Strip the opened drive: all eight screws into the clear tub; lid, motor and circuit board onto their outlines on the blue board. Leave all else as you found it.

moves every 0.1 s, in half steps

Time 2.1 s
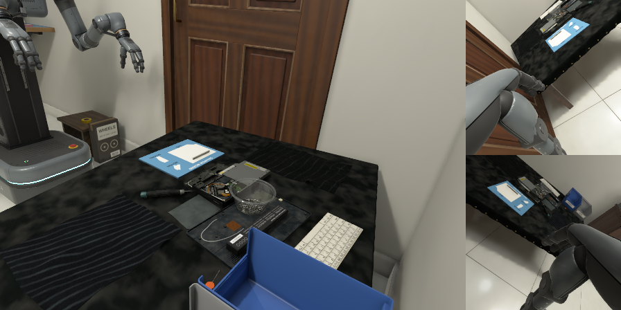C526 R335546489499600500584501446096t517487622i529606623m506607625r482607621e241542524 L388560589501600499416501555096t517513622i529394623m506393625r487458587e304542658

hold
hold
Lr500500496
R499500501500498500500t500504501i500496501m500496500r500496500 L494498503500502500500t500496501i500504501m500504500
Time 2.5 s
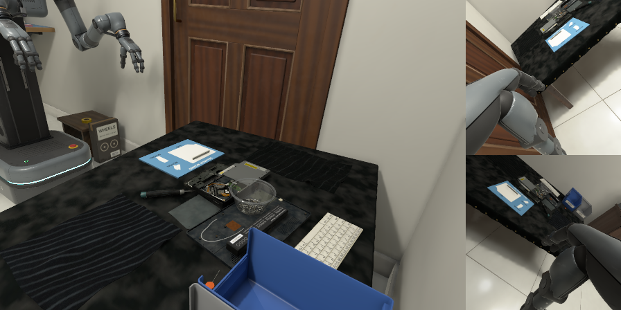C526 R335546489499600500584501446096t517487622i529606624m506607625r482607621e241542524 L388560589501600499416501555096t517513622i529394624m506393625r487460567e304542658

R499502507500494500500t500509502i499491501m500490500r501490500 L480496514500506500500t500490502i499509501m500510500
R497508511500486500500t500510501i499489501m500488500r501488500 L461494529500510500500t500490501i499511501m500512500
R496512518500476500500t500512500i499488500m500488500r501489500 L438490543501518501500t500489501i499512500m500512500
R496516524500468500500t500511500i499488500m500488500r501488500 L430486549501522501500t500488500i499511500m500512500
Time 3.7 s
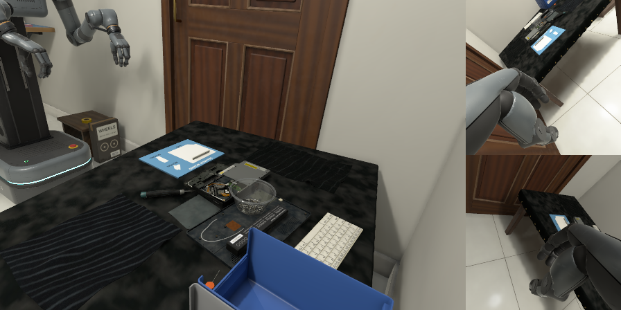C526 R333557505499600499599501512033t517521624i526570625m506571625r485570621e231541520 L371557601500600500426500568040t517482623i526426624m506425624r487460567e289537672

R496520530500464500500t501512498i499493499m500497499 Lt500499500
R496520527500464500500t500501500i500499500m500499500
R497518525501464499500t500499500i500502500
R497518528503464500500
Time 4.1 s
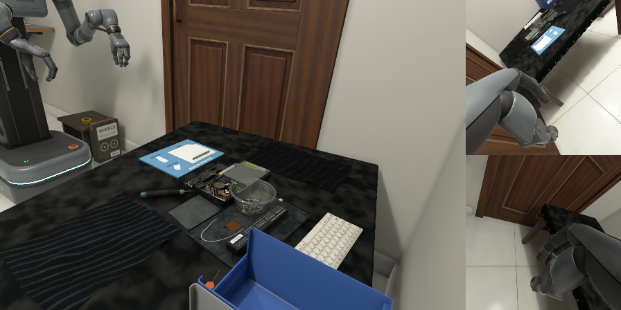C526 R332561510500600499593500536028t517525623i525568625m506570625r485570621e229540516 L371557601500600500426500568040t517482624i526425625m506425625r487460567e289537672

R496520530501464501500
R496520527500464500500
R496520527500464500500e508496491
R497518528500464500500e513496493
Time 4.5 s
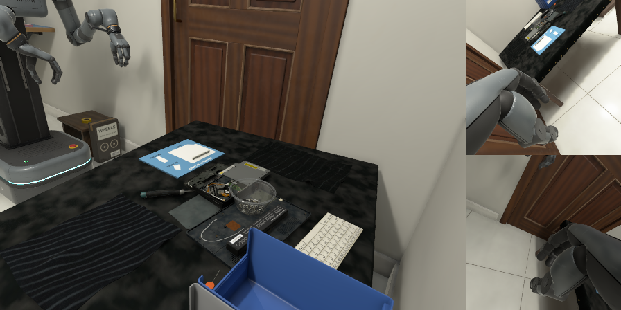C526 R332565516500600499580501560030t517523623i526570625m506570625r485570621e230539514 L371557601500600500426500568040t517482624i526425625m506425625r487460567e289537672

R496520530500464500500e513496490
R496520527500464500500e514494489
R496520527500464500500
R497518528500464500500
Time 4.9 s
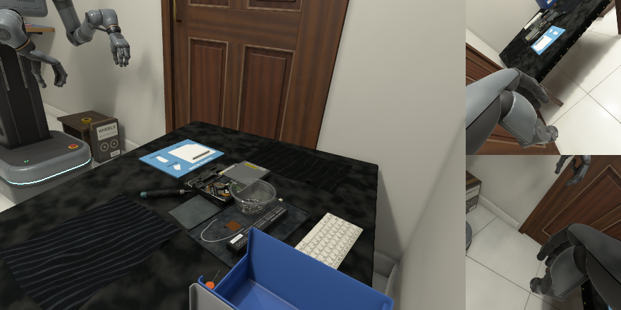C526 R331570523500600499557501582030t517523623i526570625m506570625r485570621e233538511 L371557601500600500426500568040t517482624i526425625m506425625r487460567e289537672

R497518528500464500500
R496520530500464500500
R495520528500462500500
R496520527500464500500
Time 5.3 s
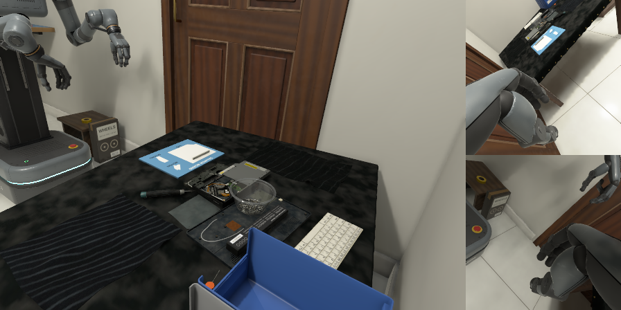C526 R330574530500600499532500595030t517523623i526570625m506570625r485570621e238536509 L371557601500600500426500568040t517482624i526425625m506425625r487460567e289537672

R497518528500464500500
R496518530501464501500
R496520527500464500500
R497520528500464500500
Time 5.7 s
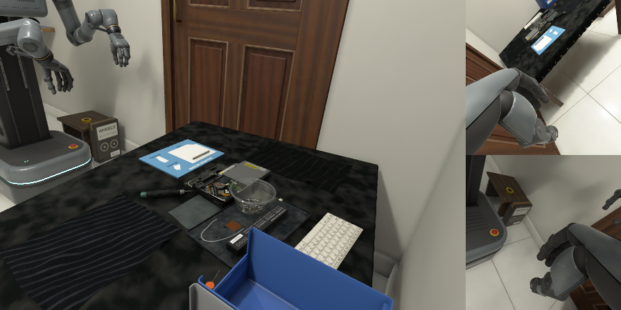C526 R329578535500600500509500600030t517523623i526570625m506570625r485570621e244535508 L371557601500600500426500568040t517482624i526425625m506425625r487460567e289537672

R496520530500464500500
R496518530500464500500
R496518527500464500500
R497516523500470500500
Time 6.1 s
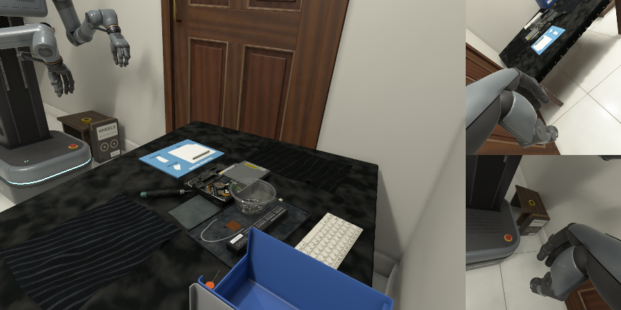C526 R329583542500600500478500598030t517523623i526570625m506570625r485570621e250533508 L371557601500600500426500568040t517482624i526425625m506425625r487460567e289537672

R499510516500480500500
R499506510500486500500
hold
hold
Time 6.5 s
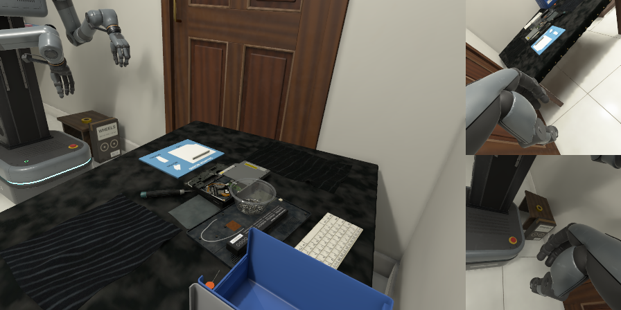C526 R328584544500600500470500595030t517523623i526570625m506570625r485570621e253533509 L371557601500600500426500568040t517482624i526425625m506425625r487460567e289537672

hold
B501500499
B507500497
R500500500 B517500494
B527500490
